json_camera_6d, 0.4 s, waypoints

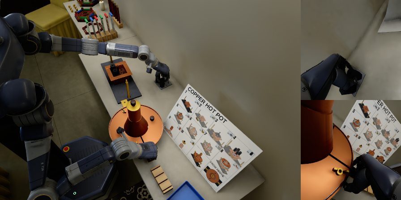R -11 266 951, 2 61 79, 91 -34 23, 37, tips 15 11 124, 15 83 126, 7 43 74, -10 40 66, -22 39 60. L 77 -126 1241, 0 61 80, -100 1 -1, 14, tips 16 -27 124, 16 -66 125, 7 -45 62, -10 -43 56, -22 -41 51. Base. Camera 1741, -1 -62 -79
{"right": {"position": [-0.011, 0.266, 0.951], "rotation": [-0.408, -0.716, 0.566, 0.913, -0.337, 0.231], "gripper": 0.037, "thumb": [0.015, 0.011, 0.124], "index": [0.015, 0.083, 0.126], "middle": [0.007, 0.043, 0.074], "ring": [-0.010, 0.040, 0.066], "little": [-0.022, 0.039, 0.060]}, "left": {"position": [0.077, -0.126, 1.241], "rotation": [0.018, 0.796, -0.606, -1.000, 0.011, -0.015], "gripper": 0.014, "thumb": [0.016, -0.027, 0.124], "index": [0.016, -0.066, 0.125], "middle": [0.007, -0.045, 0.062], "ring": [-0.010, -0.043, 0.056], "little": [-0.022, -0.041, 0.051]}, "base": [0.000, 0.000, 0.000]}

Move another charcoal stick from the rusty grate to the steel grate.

{"right": {"position": [-0.011, 0.266, 0.951], "rotation": [-0.408, -0.715, 0.568, 0.913, -0.337, 0.231], "gripper": 0.037, "thumb": [0.015, 0.011, 0.124], "index": [0.015, 0.083, 0.126], "middle": [0.007, 0.043, 0.074], "ring": [-0.010, 0.040, 0.066], "little": [-0.021, 0.039, 0.060]}, "left": {"position": [0.077, -0.125, 1.242], "rotation": [0.018, 0.796, -0.605, -1.000, 0.011, -0.015], "gripper": 0.013, "thumb": [0.016, -0.027, 0.124], "index": [0.016, -0.067, 0.125], "middle": [0.007, -0.045, 0.062], "ring": [-0.011, -0.043, 0.055], "little": [-0.021, -0.041, 0.052]}, "base": [0.000, 0.000, 0.000]}
